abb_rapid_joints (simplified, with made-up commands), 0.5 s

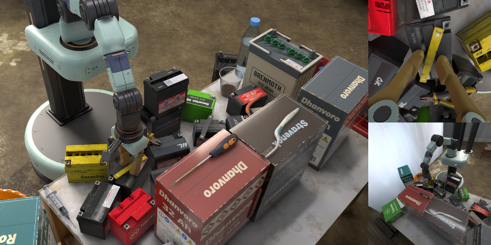R joints 17 58 83 0 39 74, 395 -100 106, -1 0 -100, -100 0 1, 22. Torso joints 349. Camera 898 -480 915, -46 52 -72, 70 71 7
MoveAbsJ [16.6,58.1,83.3,-0.4,38.8,73.8], v10, fine, tool0;
g_MoveTo 21.9;
Set_torso [349.3];

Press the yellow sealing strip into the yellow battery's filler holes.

MoveAbsJ [16.6,59.7,82.8,-0.3,37.4,73.7], v20, fine, tool0;
g_MoveTo 11.6;
